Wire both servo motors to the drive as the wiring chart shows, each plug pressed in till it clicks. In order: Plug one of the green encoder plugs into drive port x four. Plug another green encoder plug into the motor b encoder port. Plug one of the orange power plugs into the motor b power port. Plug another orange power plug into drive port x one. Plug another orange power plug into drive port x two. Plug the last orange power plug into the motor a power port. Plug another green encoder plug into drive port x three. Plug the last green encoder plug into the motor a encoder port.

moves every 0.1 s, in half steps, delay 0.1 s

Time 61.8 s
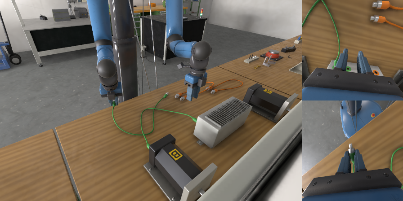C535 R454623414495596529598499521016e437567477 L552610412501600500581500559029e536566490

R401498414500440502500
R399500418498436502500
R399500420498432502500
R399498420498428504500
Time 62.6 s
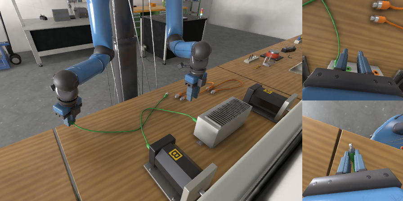C535 R412623379474596511535499594016e443570452 L552610412501600500581500559029e536566490

R421510437498428502500
R427518441498430502500
R435522447498434502500
R443524453498440502500
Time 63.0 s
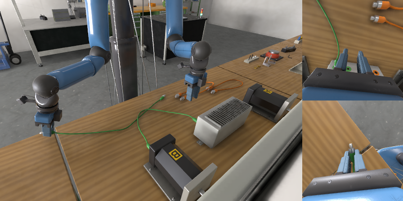C535 R395627367472596496483499599016e440570445 L552610412501600500581500559029e536566490

R451526459500448500500
R460528469500458500500
R476520480498474502500
hold
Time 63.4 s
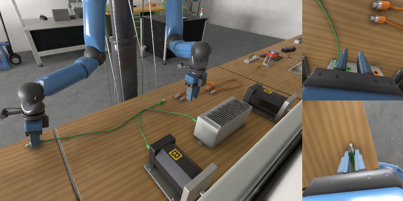C535 R385632359475596486450499587016e436569439 L552610412501600500581500559029e536566490

hold
hold
hold
hold
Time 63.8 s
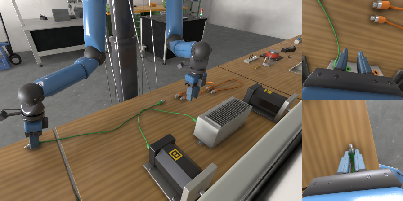C535 R385633358474595485448500586016e435569438 L552610412501600500581500559029e536566490

hold
hold
hold
hold
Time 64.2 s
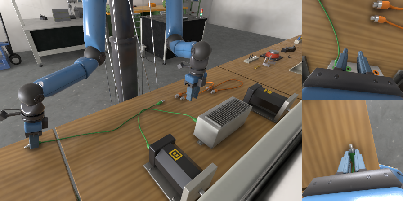C535 R385633358474595485448500586016e435569438 L552610412501600500581500559029e536566490

hold
hold
hold
hold
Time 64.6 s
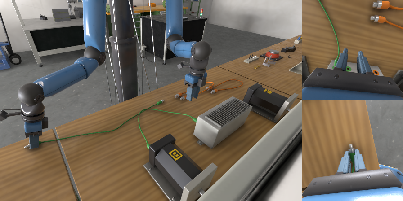C535 R385633358474595485448500586016e435569438 L552610412501600500581500559029e536566490

hold
hold
hold
hold
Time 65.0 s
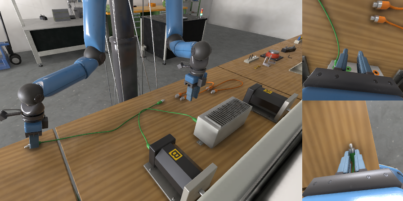C535 R385633358474595485448500586016e435569438 L552610412501600500581500559029e536566490

hold
hold
hold
hold
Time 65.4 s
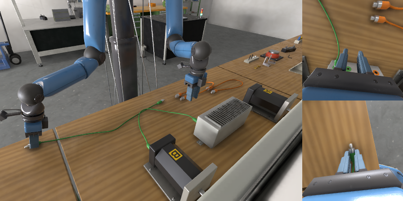C535 R385633358474595485448500586016e435569438 L552610412501600500581500559029e536566490

hold
hold
hold
hold
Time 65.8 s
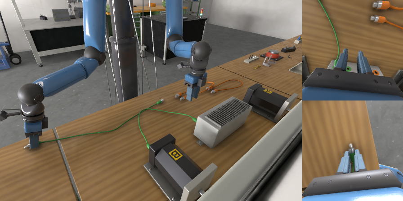C535 R385633358474595485448500586016e435569438 L552610412501600500581500559029e536566490

hold
hold
hold
hold
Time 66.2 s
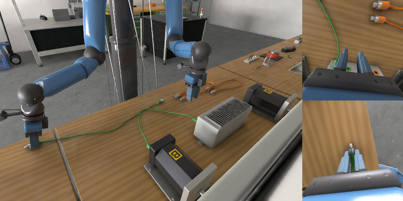C535 R385633358474595485448500586016e435569438 L552610412501600500581500559029e536566490

hold
hold
hold
hold
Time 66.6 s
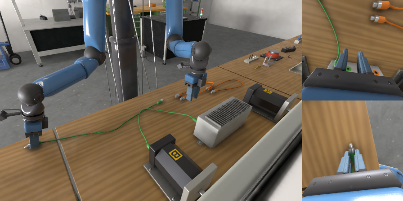C535 R385633358474595485448500586016e435569438 L552610412501600500581500559029e536566490

hold
hold
hold
hold
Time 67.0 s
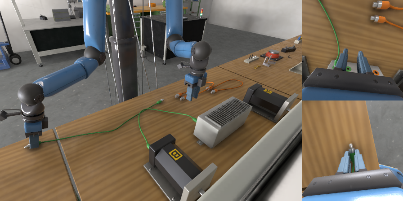C535 R385633358474595485448500586016e435569438 L552610412501600500581500559029e536566490

hold
hold
hold
hold
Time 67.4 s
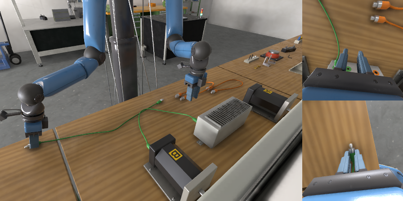C535 R385633358474595485448500586016e435569438 L552610412501600500581500559029e536566490

hold
hold
hold
hold
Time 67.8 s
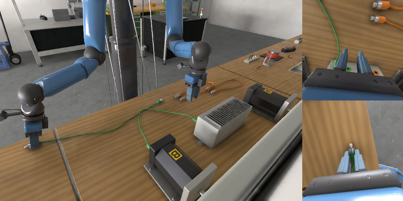C535 R385633358474595485448500586016e435569438 L552610412501600500581500559029e536566490

hold
hold
hold
hold
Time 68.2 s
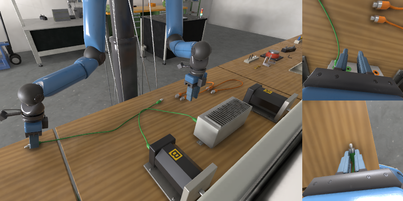C535 R385633358474595485448500586016e435569438 L552610412501600500581500559029e536566490

hold
hold
hold
hold
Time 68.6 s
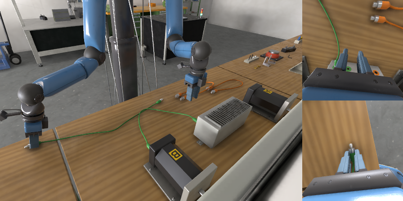C535 R385633358474595485448500586016e435569438 L552610412501600500581500559029e536566490

hold
hold
hold
hold
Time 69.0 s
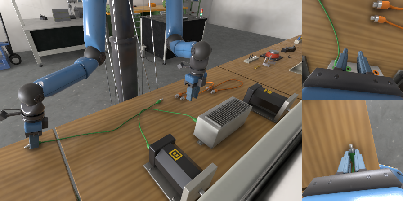C535 R385633358474595485448500586016e435569438 L552610412501600500581500559029e536566490

hold
hold
hold
hold
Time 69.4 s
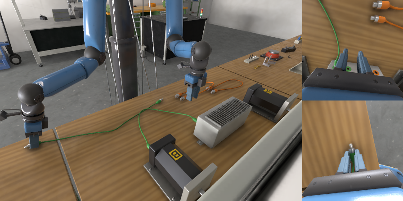C535 R385633358474595485448500586016e435569438 L552610412501600500581500559029e536566490

hold
hold
hold
hold
